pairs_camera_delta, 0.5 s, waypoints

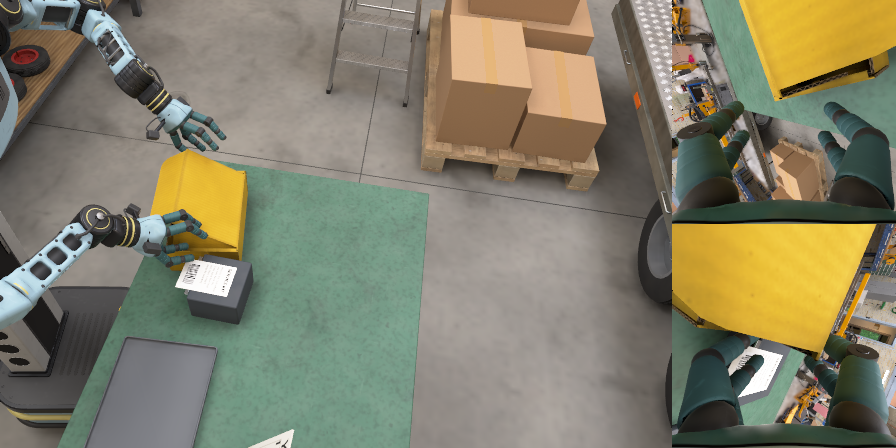R -312 36 1243, 69 14 71, 53 -76 -37, 46, tips 19 -31 131, 19 31 131, -19 32 131, -19 -32 132. L -315 -189 1398, 65 64 42, -66 18 73, 83, tips 19 49 131, 19 -50 131, -19 -49 131, -19 49 131. Base. Camera 1135, 6 -62 -78

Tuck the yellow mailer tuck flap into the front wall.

R: position x=+0 y=+0 z=+0 grip=-4 thumb thumb_x=-1 thumb_y=+0 thumb_z=+1 index index_x=+0 index_y=-3 index_z=-1 middle middle_x=+0 middle_y=+0 middle_z=+0 ring ring_x=+0 ring_y=+0 ring_z=+0 | L: position x=-11 y=-8 z=-18 rotation rx=+3.0 ry=-22.5 rz=+4.6 grip=+1 thumb thumb_x=+0 thumb_y=+1 thumb_z=+0 index index_x=+0 index_y=-1 index_z=+0 middle middle_x=+0 middle_y=-1 middle_z=+0 ring ring_x=+0 ring_y=+1 ring_z=+0 | base forward=+0 left=+0 turn_left=+0.0
